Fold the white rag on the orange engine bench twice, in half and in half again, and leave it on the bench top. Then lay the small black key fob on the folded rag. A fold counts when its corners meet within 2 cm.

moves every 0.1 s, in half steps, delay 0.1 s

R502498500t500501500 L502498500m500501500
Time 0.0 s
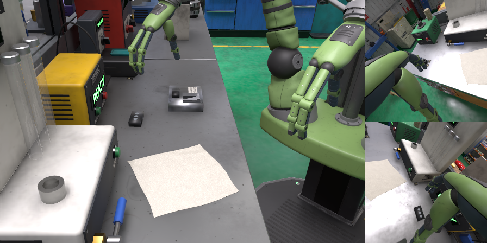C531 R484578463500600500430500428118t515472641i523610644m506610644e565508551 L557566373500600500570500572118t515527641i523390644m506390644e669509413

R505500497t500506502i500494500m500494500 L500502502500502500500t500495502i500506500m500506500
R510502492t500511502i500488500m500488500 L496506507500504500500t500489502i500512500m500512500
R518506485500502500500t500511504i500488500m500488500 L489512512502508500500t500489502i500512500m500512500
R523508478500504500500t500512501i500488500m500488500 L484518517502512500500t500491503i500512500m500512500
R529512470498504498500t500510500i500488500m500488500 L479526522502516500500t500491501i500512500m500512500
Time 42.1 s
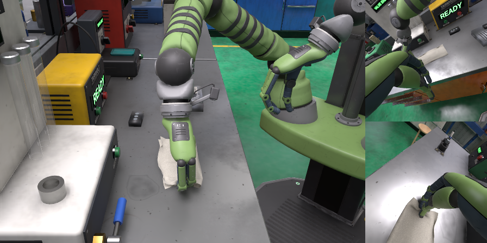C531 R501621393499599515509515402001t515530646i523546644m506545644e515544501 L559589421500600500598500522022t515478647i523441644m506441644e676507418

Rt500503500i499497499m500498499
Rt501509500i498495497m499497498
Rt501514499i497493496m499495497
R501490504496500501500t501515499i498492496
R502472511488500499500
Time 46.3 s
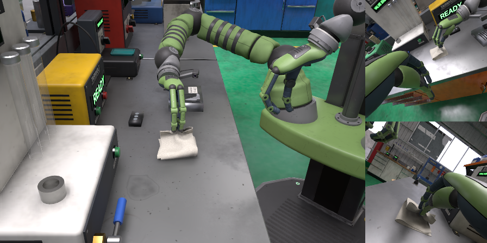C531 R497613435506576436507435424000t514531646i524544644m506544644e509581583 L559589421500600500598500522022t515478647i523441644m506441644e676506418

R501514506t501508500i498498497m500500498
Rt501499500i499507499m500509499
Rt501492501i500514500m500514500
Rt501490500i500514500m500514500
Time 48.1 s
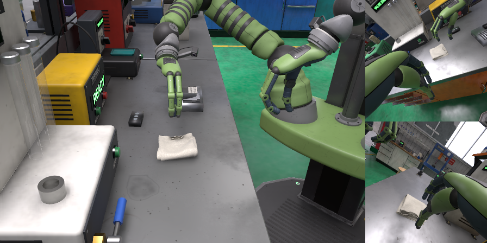C531 R494605445503590456504456411054t515507646i523575644m506576643e519556581 L559589421500600500598500522022t515478647i523441644m506441644e676507418

R482494515513546488500
R479498514513548488500
R476500515513550488500
R474502517513550488500
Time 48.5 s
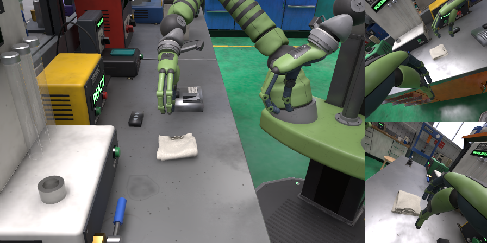C531 R490605448499593464475465410054t515507646i523575644m506576643e533533573 L559589421500600500598500522022t515478647i523441644m506441644e676507418

R474504517513548488500
R474504515512548490500
R474502515512546490500
R479500512510538492500
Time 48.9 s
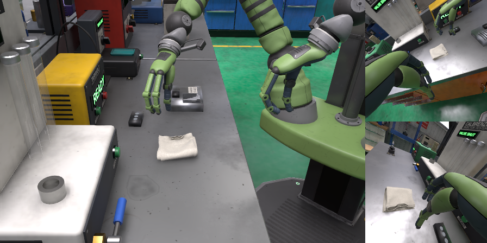C531 R486606450497595470452472417054t515507646i523575644m506576643e542522564 L559589421500600500598500522022t515478647i523441644m506441644e676507418

R485498511508530493500
R488498510507524495500
R490498508507520497500
R490498508505518497500
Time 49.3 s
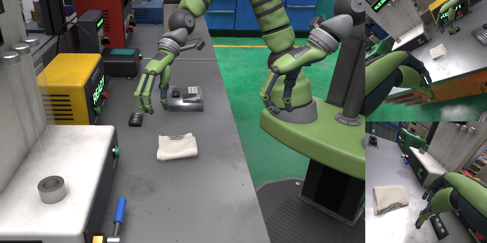C531 R483607452496597476436479426054t515507646i523575644m506576643e552513551 L559589421500600500598500522022t515478647i523441644m506441644e676507418

R490498508505520495500
R490498510505522495500
R488500510507524495500
R486498509507526495500
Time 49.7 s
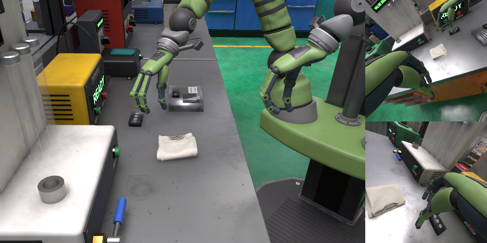C531 R481607453496598479429483432054t515507646i523575644m506576643e553511548 L559589421500600500598500522022t515478647i523441644m506441644e676507418

R481500512508532493500
R477502513510538490500
R474502517512544490500
R470502516512548490500
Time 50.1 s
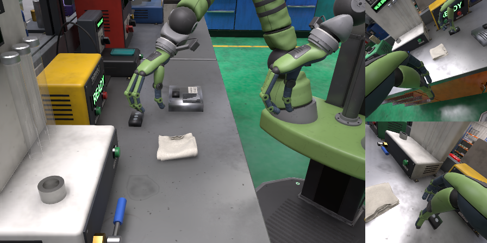C531 R477608456498599485416490447054t515507646i523575644m506576643e552511545 L559589421500600500598500522022t515478647i523441644m506441644e676507418

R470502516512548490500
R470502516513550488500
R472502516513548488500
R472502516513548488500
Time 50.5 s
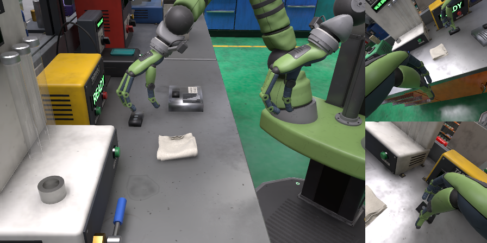C531 R473608458501600491405498469054t515507646i523575644m506576643e549512543 L559589421500600500598500522022t515478647i523441644m506441644e676507418

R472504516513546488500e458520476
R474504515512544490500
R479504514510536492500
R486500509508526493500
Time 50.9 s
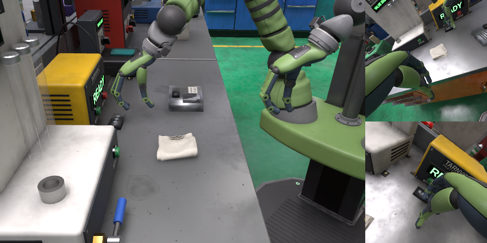C531 R468609461506600498400506494054t515507646i523575644m506576643e543515539 L559589421500600500598500522022t515478647i523441644m506441644e676507418

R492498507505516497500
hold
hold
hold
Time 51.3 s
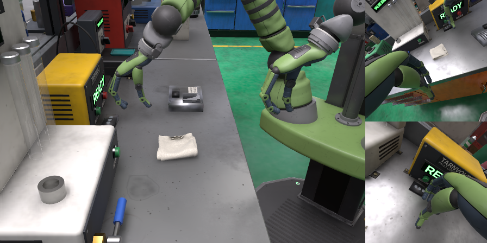C531 R467609462508600500400508504054t515507646i523575644m506576643e540517536 L559589421500600500598500522022t515478647i523441644m506441644e676507418

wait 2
R502498500500494500500t500495499i500504500m500504500
R500498500502486500500t500489498i500510500m500510500
R498498500502476502500t500485497i500514500m500514500
R498498500503466503500
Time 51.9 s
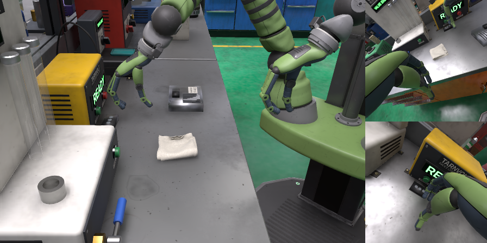C531 R466609462508600500400508500067t515500645i523582644m506582643e540517537 L559589421500600500598500522022t515478647i523441644m506441644e676507418

R498496500503460505500
R498496500503456505500
R498496500503454505500
R498496500503452505500
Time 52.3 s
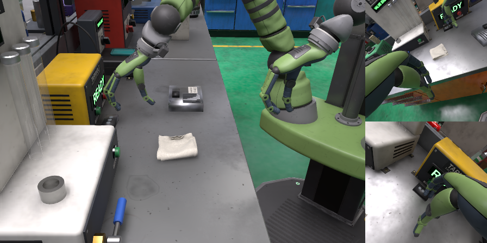C531 R466609462504600504403505475083t515492643i523590644m506590643e541516539 L559589421500600500598500522022t515478647i523441644m506441644e676507418

R498496500503452505500
R496496499503450505500
R496498499503452505500
R497498497503452505500
